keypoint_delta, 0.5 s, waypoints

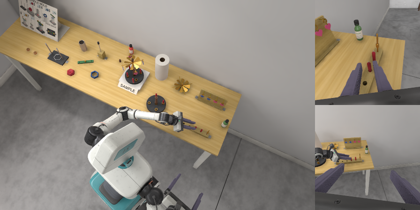R 182 1238 121, 51 53 68, 76 9 -64, 128. L 280 1568 550, 81 58 0, 0 0 -100, 30. Base. Camera 1642, 2 91 41, 100 -2 0

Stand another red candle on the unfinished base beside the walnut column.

R500500500 L520522499498499494501499494 B500500500
